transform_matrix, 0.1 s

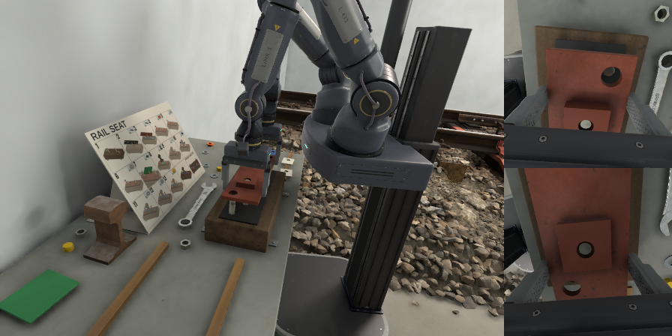R 319 40 138, 0 1 -100, 98 -17 0, 96. L 357 257 138, 0 0 -100, 98 -17 0, 96. Base. Camera 332 946 514, 1 -91 -42, -100 -5 8
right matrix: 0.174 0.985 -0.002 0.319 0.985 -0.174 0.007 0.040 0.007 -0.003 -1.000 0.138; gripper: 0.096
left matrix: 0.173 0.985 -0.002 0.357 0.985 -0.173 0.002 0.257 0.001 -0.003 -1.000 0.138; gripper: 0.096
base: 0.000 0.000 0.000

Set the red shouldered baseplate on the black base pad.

right matrix: 0.177 0.984 0.000 0.320 0.984 -0.177 0.000 0.040 0.000 0.001 -1.000 0.117; gripper: 0.086
left matrix: 0.179 0.984 -0.007 0.357 0.984 -0.179 -0.002 0.258 -0.003 -0.007 -1.000 0.118; gripper: 0.086
